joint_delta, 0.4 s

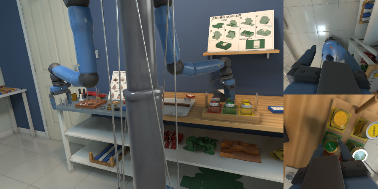R joints 97 4 91 -2 -83 8, 21 -637 905, -6 -20 -98, -96 26 0, 55. L joints 31 -7 111 0 -104 0, 345 375 946, 0 0 -100, 52 -86 0, 94. Torso joints 830. Base. Camera -925 283 1284, 91 -31 -26, -34 -94 -7

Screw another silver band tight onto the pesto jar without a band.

R449485564490435470506 L500501499500500500500 B500500500
